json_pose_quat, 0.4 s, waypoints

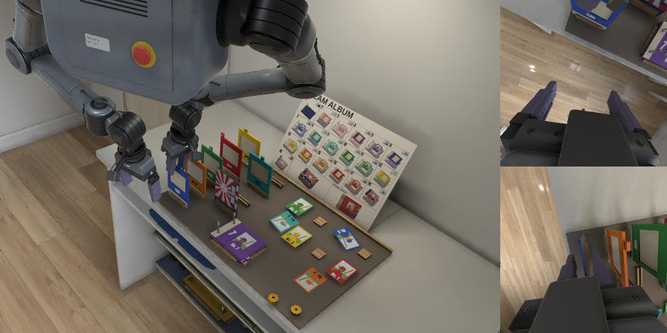R 254 67 133, 9 19 -98, 90 -43 0, 30. L 93 84 165, 17 -3 -99, -22 -98 0, 94. Base. Camera -803 -502 1053, 76 24 -60, 36 -93 8
{"right": {"position": [0.254, 0.067, 0.133], "rotation": [0.057, -0.841, -0.532, -0.087], "gripper": 0.030}, "left": {"position": [0.093, 0.084, 0.165], "rotation": [0.007, 0.990, -0.109, 0.086], "gripper": 0.094}, "base": [0.000, 0.000, 0.000]}

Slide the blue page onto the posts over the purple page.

{"right": {"position": [0.255, 0.066, 0.134], "gripper": 0.000}, "left": {"position": [0.092, 0.085, 0.164]}}
